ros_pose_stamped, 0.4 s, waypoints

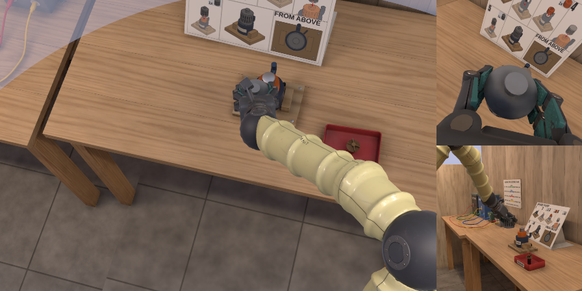R 706 236 195, 59 41 -69, 57 -82 0, 67. Camera 148 -124 1507, 28 26 -92, 52 -85 -8
pose: {position: {x: 0.7062, y: 0.2355, z: 0.1952}, orientation: {x: -0.879, y: -0.273, z: -0.373, w: 0.118}}
gripper: {position: 0.0674}

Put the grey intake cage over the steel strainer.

pose: {position: {x: 0.7867, y: 0.2452, z: 0.1947}, orientation: {x: -0.881, y: -0.263, z: -0.377, w: 0.114}}
gripper: {position: 0.0582}
